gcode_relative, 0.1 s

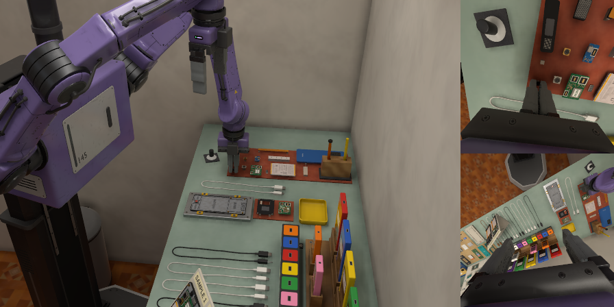R 419 60 493, 0 0 -100, 0 100 0, 94. L 345 373 25, 0 0 -100, 95 31 0, 7. Base. Camera 837 -819 955, -32 76 -56, 92 39 0

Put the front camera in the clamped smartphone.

T2 G91 G1 X0.5 Y-0.6 Z6.0 A0.0 B0.0 C0.0 S4.7
